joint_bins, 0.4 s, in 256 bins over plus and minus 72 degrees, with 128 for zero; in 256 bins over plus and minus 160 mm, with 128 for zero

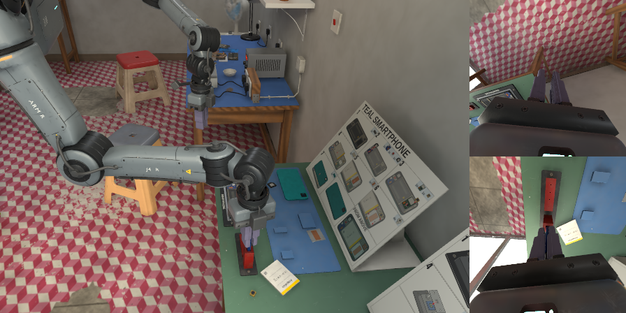R joints 14 7 17 82 18 -98 46, 485 -431 100, 1 0 -100, 99 13 1, 7. L joints 74 18 -102 85 -72 -13 119, 455 70 132, -1 0 -100, 62 79 -1, 15. Torso joints 583. Base. Camera 303 -944 721, 21 79 -58, 97 -24 3

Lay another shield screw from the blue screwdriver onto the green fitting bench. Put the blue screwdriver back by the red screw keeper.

128 128 128 127 128 129 128 18 128 128 128 128 128 128 128 40 128 128 128 128
